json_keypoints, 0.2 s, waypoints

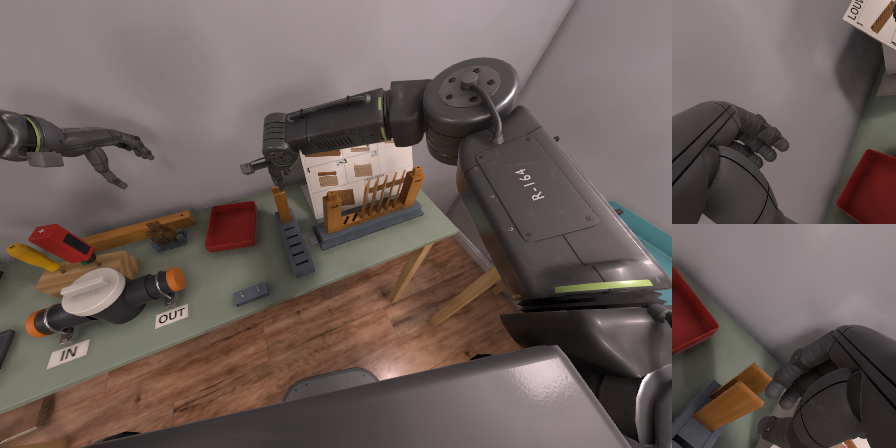R 601 57 1024, -3 -2 -100, 96 27 -3, 13, tips 13 26 105, 20 52 106, 5 53 105, -8 34 55, -18 32 50. L 563 328 1141, 16 -8 -98, -89 42 -18, 66, tips 12 0 104, 18 -78 106, 3 -79 105, -11 -79 102, -23 -80 90. Base. Head -10 52. Camera 129 -10 1432, 60 -11 -79, -18 -98 0
{"right": {"points": [604.7, 58.5, 1144.0, 585.2, 52.2, 1024.6, 617.3, 61.1, 1023.6], "thumb": [12.7, 26.3, 104.7], "index": [20.1, 51.9, 105.7], "middle": [5.1, 52.5, 105.3], "ring": [-8.1, 33.7, 55.5], "little": [-17.6, 32.4, 49.9]}, "left": {"points": [544.3, 337.5, 1258.7, 524.9, 346.2, 1133.0, 601.5, 310.4, 1148.0], "thumb": [12.4, 0.0, 104.3], "index": [17.9, -78.3, 105.6], "middle": [3.1, -78.8, 105.3], "ring": [-10.5, -79.3, 102.4], "little": [-23.5, -79.6, 90.0]}, "base": [0.0, 0.0, 0.000], "head": [-0.176, 0.906]}

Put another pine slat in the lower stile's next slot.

{"right": {"points": [631.0, 71.7, 1107.1, 611.0, 67.2, 987.6, 644.0, 74.6, 986.6], "thumb": [12.7, 25.5, 105.0], "middle": [5.0, 51.8, 105.3], "ring": [-8.2, 34.0, 55.8], "little": [-17.4, 32.4, 49.9]}, "left": {"points": [544.1, 337.2, 1258.8, 524.8, 345.9, 1133.1, 601.3, 310.0, 1148.2], "thumb": [12.5, 0.8, 104.9], "middle": [3.6, -79.3, 105.4], "ring": [-10.1, -79.0, 102.4], "little": [-23.5, -79.8, 89.9]}}
